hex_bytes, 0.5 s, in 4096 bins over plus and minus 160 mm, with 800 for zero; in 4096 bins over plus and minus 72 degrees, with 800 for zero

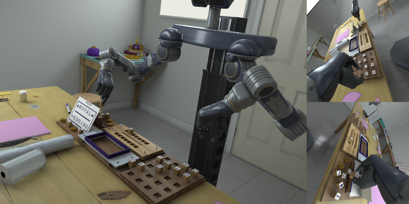R -203 413 1194, -26 96 -11, 40 0 -92, 5, tips 15 32 124, 16 61 125, 6 44 66, -9 41 59, -21 40 53. L 209 344 738, 0 100 0, 86 0 -51, 13, tips 15 -27 124, 15 -66 125, 6 -43 74, -10 -40 66, -22 -39 60. Base. Camera 530, 3 32 95, 99 -10 0

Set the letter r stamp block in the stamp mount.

88BDA27A27B97FD701FFF8008008008008008008018017EE7F38087F77F58167EF7FE803802800800800DD8800800800800800800800800800800800800800800800800800800
